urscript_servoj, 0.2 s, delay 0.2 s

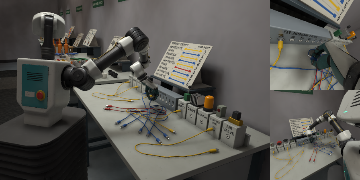R joints -20 136 97 -89 64 -64, 461 -468 72, 0 0 -100, 5 -100 0, 10, tips 16 36 123, 23 60 125, 6 60 125, -10 43 56, -22 42 51. Torso joints 193. Base. Camera -833 -657 522, 93 22 -29, 24 -97 3
servoj([-0.3477, 2.3808, 1.6934, -1.5537, 1.1103, -1.1249])
rq_move(230)
set_thumb([0.016, 0.036, 0.123])
set_index([0.023, 0.060, 0.125])
set_middle([0.006, 0.060, 0.125])
set_ring([-0.010, 0.043, 0.056])
set_little([-0.022, 0.042, 0.051])
set_torso([0.193])
set_base([0.000, 0.000, 0.0000])

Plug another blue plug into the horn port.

servoj([-0.4464, 2.4106, 1.5381, -1.2963, 1.3376, -0.8355])
rq_move(255)
set_thumb([0.017, 0.053, 0.117])
set_index([0.022, 0.053, 0.122])
set_middle([0.005, 0.052, 0.121])
set_ring([-0.010, 0.043, 0.055])
set_little([-0.021, 0.042, 0.051])
set_base([0.000, 0.000, -0.0001])
